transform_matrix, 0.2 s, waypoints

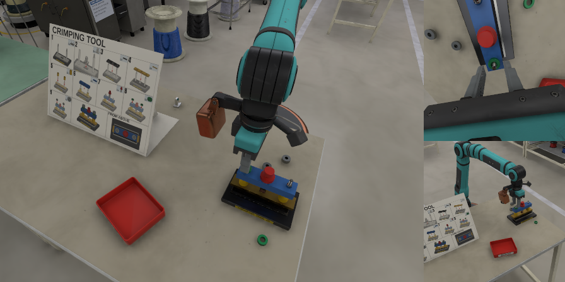R 740 139 133, 0 1 -100, 100 4 0, 35. Base. Camera 1091 219 564, -61 -31 -73, -48 88 3
matrix: -0.043 0.999 -0.002 0.740 0.999 0.043 0.007 0.139 0.007 -0.001 -1.000 0.133; gripper: 0.035
base: 0.000 0.000 0.000

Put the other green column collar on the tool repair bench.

matrix: -0.043 0.999 -0.001 0.740 0.999 0.043 0.008 0.139 0.008 0.000 -1.000 0.113
